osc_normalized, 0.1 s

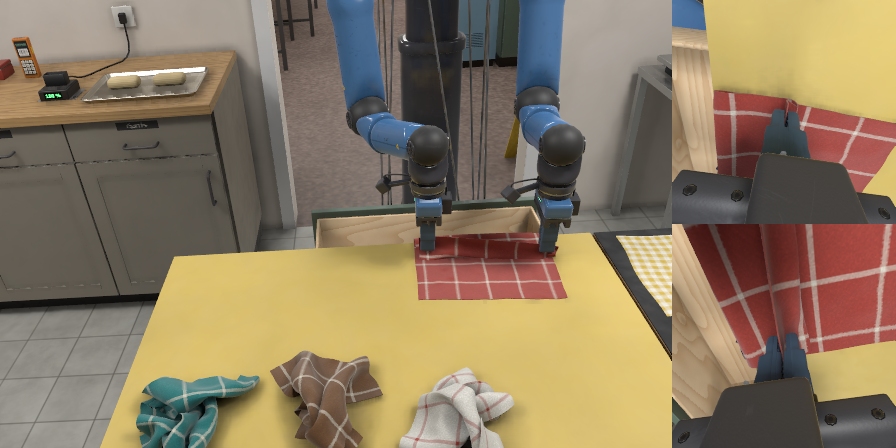R 467 -79 831, -3 1 -100, 100 -7 -3, 6. L 496 156 830, -3 0 -100, 100 -7 -3, 2. Base. Camera 1492 -210 1547, -84 -4 -54, -1 100 -7

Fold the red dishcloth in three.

[0.000, 0.000, 0.000, 0.000, 0.000, 0.000, 0.86, 0.001, 0.000, -0.003, 0.000, 0.000, 0.000, 1.00, 0.000, 0.000, 0.000]
